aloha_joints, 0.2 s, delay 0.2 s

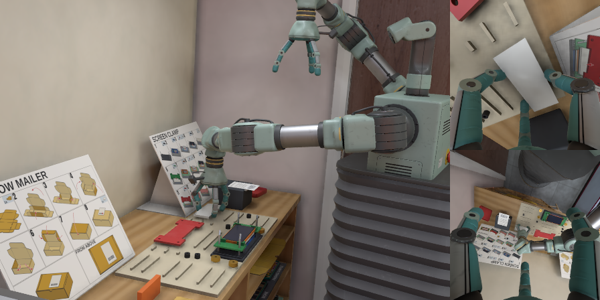R joints 132 9 -81 78 -107 144 113, 382 1 512, 0 0 -100, 0 100 0, 142, tips 0 -82 147, 71 41 147, -71 41 147. L joints 81 15 -96 58 -122 94 29, 617 113 28, 0 1 -100, 98 22 0, 72, tips 0 45 147, 37 -22 147, -37 -22 147. Torso joints 411. Base. Camera -282 1517 577, 51 -84 -20, -85 -53 6
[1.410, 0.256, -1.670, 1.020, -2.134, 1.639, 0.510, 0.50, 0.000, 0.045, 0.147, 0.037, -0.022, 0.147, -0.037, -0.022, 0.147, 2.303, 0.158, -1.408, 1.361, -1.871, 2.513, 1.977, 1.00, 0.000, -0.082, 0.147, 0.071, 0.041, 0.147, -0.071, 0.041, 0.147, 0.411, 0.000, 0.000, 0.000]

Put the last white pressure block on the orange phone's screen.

[1.413, 0.256, -1.670, 1.019, -2.133, 1.642, 0.507, 0.39, 0.000, 0.039, 0.146, 0.034, -0.019, 0.146, -0.033, -0.018, 0.146, 2.303, 0.158, -1.408, 1.362, -1.870, 2.513, 1.977, 1.00, 0.000, -0.082, 0.147, 0.071, 0.041, 0.147, -0.071, 0.041, 0.147, 0.411, 0.000, 0.000, 0.000]
